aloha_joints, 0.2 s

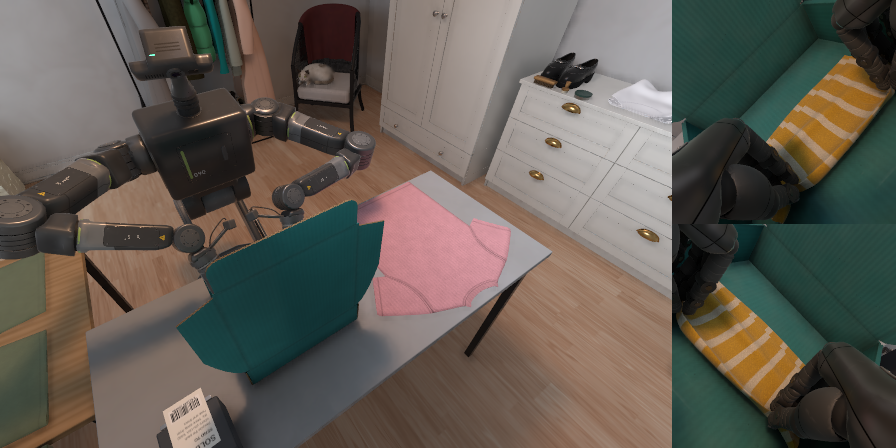R joints -63 141 57 121 47 -50 87, 490 -97 32, 2 6 -100, 96 28 4, 0, tips 15 40 126, 19 52 126, 4 48 127, -13 47 122, -28 50 110. L joints 85 38 -86 118 44 -72 69, 492 58 31, 2 -6 -100, -96 29 -4, 0, tips 15 -42 125, 20 -54 127, 3 -48 126, -12 -47 121, -27 -49 110. Torso joints 189. Base. Camera 1018 -145 782, -59 39 -71, 56 83 -1
[1.487, 0.666, -1.498, 2.062, 0.766, -1.250, 1.202, 0.00, 0.015, -0.042, 0.125, 0.020, -0.054, 0.127, 0.003, -0.048, 0.126, -0.012, -0.047, 0.121, -0.027, -0.049, 0.110, -1.108, 2.466, 0.997, 2.108, 0.825, -0.879, 1.518, 0.00, 0.015, 0.040, 0.126, 0.019, 0.052, 0.126, 0.004, 0.048, 0.127, -0.013, 0.047, 0.122, -0.028, 0.050, 0.110, 0.189, 0.000, 0.000, 0.000]

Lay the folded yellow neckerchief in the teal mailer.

[1.465, 0.670, -1.507, 2.083, 0.736, -1.254, 1.222, 0.00, 0.017, -0.065, 0.116, 0.020, -0.039, 0.121, 0.004, -0.042, 0.122, -0.012, -0.047, 0.122, -0.027, -0.050, 0.110, -1.118, 2.472, 0.974, 2.124, 0.781, -0.881, 1.561, 0.00, 0.017, 0.067, 0.116, 0.019, 0.036, 0.120, 0.005, 0.041, 0.123, -0.013, 0.047, 0.122, -0.028, 0.049, 0.110, 0.190, 0.000, 0.000, 0.000]
